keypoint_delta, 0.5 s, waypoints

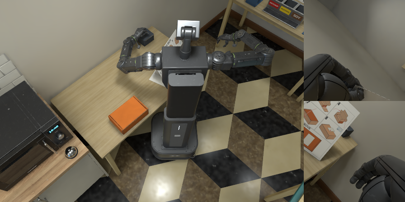R 512 1456 1312, -15 98 10, -81 -18 57, 40, tips 13 13 104, 17 66 105, 3 66 105, -11 66 102, -23 68 92. L -83 1506 1500, 53 56 63, -36 83 -43, 0, tips 14 -37 103, 17 -45 105, 3 -44 103, -10 -43 102, -23 -42 92. Base. Camera 2437, -2 87 48, 100 2 0

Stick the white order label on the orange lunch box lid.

R500500499503500498496499503t500500500i500500500m500500500r500500500l500500500 L513419460499499499499499499t501480490i499516492m501504498r500502499l500500500 B500500500
